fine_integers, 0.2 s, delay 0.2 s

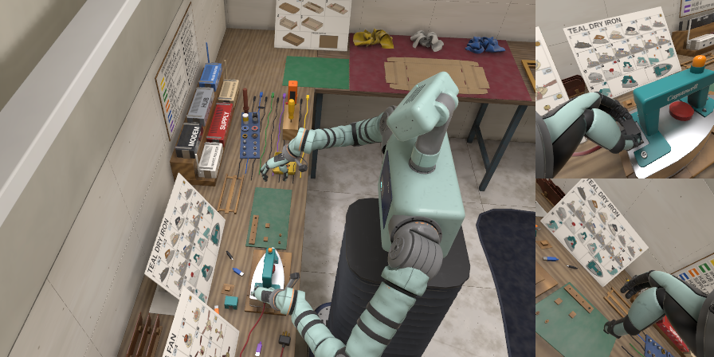R 403 -230 269, 0 0 -100, 100 2 0, 52, tips 13 7 105, 20 72 105, 5 72 106. L 401 123 93, -1 -52 -85, -100 1 1, 25, tips 13 -20 104, 19 -57 105, 5 -57 105. Base. Camera 292 877 1487, 8 -67 -74, -99 -11 -1
40269,-23041,26859,21941,22424,-1,5187,1268,722,10468,1975,7186,10517,525,7151,10554,40098,12331,9309,18977,-19171,5286,2456,1262,-1974,10427,1936,-5680,10532,478,-5699,10529,0,0,0

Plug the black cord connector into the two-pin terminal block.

40280,-23026,26870,21940,22424,1,5185,1258,770,10450,1983,7151,10551,508,7137,10552,39995,12351,8776,18979,-19164,5281,971,1471,-3944,9837,1825,-4631,10238,454,-4767,10200,1,17,1
